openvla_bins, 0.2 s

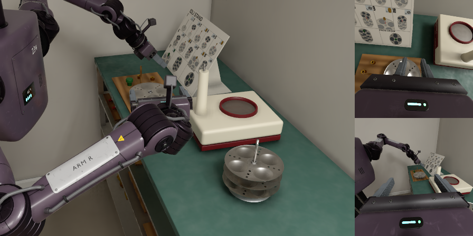R -49 -61 994, -19 -44 88, 98 -8 16, 110. L -61 -218 1590, 62 51 59, 34 50 -80, 36. Base. Camera 837, 4 -85 -52

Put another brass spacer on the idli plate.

128 128 128 128 128 128 255 117 108 160 128 118 122 84 128 128 128
